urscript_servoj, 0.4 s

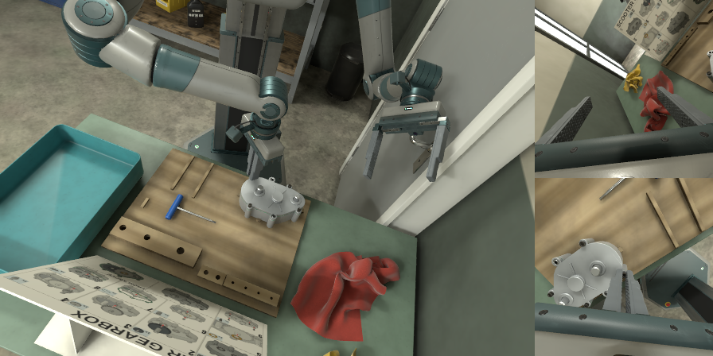R joints 73 16 -98 100 -109 80 150, 527 2 76, 0 0 -100, -90 -45 0, 8. L joints 8 27 4 128 38 -63 132, 643 289 268, 88 -32 -36, -48 -55 -68, 128. Torso joints 814. Base. Camera 1041 -103 757, -58 17 -79, 4 98 18
servoj([1.2758, 0.2816, -1.7144, 1.7419, -1.8958, 1.4007, 2.6174]) # right
rq_move(240) # right
servoj([0.1346, 0.4680, 0.0664, 2.2355, 0.6619, -1.1062, 2.2972]) # left
rq_move(0) # left
set_torso([0.814])
set_base([0.000, 0.000, 0.0000])

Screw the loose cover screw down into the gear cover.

servoj([1.2603, 0.2826, -1.6931, 1.7413, -1.9061, 1.4200, 2.8441]) # right
rq_move(255) # right
